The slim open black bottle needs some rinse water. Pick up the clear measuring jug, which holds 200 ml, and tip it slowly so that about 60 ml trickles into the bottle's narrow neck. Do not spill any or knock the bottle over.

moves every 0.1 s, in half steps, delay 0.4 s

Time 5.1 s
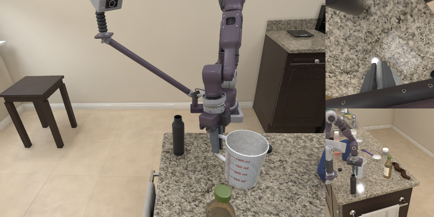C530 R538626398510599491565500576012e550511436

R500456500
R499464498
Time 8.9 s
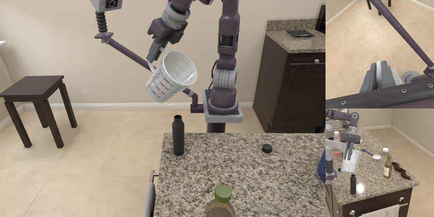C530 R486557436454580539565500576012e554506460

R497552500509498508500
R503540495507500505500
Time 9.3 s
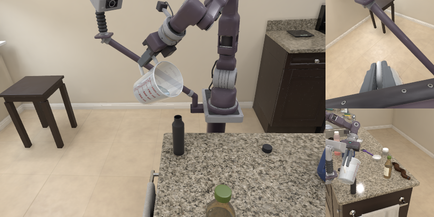C530 R478564441442566549565501576012e553506458

R502506499500500500500
hold
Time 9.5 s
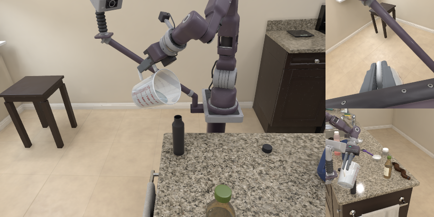C530 R478569441439561551564501576012e553506455

hold
hold
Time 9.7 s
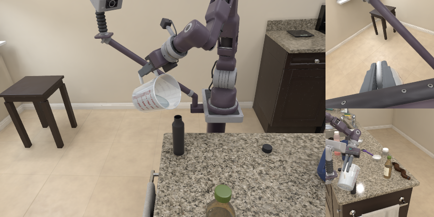C530 R478572440439559552565500576012e552507453

hold
hold
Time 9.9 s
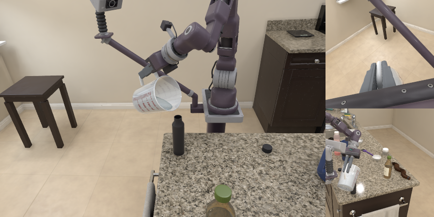C530 R478573440439560552565500576012e552507453

hold
hold
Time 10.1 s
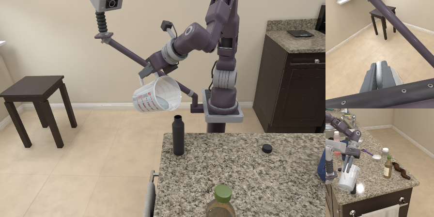C530 R478573440439559552565500576012e552507453

hold
hold
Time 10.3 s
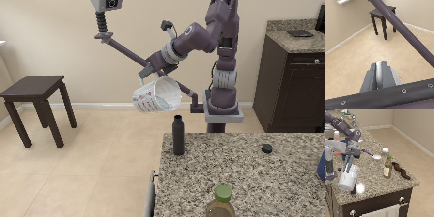C530 R478573440439559552565500576012e552507453

hold
hold
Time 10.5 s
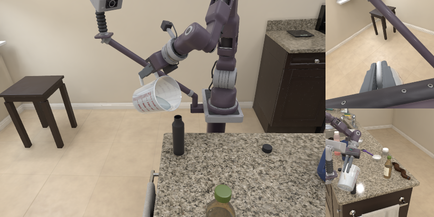C530 R478573440439559552565500576012e552507453

hold
hold
